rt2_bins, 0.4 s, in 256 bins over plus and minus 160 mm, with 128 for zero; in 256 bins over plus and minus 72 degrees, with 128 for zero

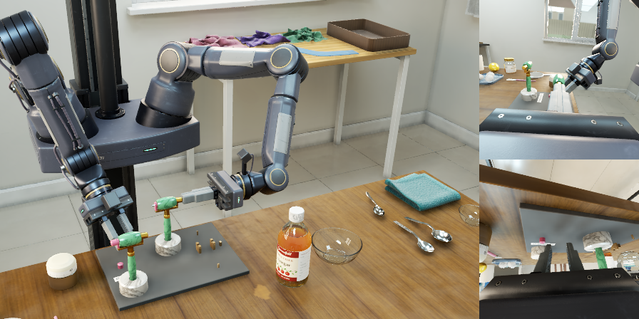R 489 -98 49, 67 25 -70, -35 94 0, 26. L 501 49 138, -1 -100 0, -100 1 0, 0. Base. Camera 1553 -327 794, -81 39 -45, 43 90 2

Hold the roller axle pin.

0 141 112 128 128 127 107 194 128 128 128 128 128 128 255 128 128 128
